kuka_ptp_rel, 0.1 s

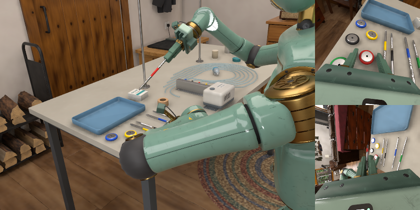R joints 72 44 -30 112 -120 90 -154, 577 -145 246, 39 72 -57, 17 -67 -73, 7. L joints 85 26 -102 119 39 -104 -49, 556 50 17, 83 -9 -55, -9 -100 2, 54. Torso joints 183. Camera 108 762 536, 45 -78 -42, -88 -48 -5

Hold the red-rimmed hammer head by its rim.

R: GRIP(0.1)
